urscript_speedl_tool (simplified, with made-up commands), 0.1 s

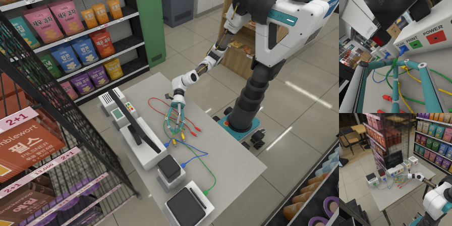R -18 738 434, -13 23 -96, -26 93 26, 3, tips 0 -13 198, 5 3 197, -4 3 196. Base. Camera 801, -5 80 60, 100 6 0

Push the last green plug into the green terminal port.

speedl(in_tool([0.119, 0.046, 0.003, 0.38, 0.25, 0.81]), a=5)
rq_move(219)
set_thumb([0.000, 0.000, 0.000])
set_index([0.010, -0.001, 0.000])
set_middle([-0.010, 0.000, 0.006])
set_base([0.000, 0.000, 0.00])
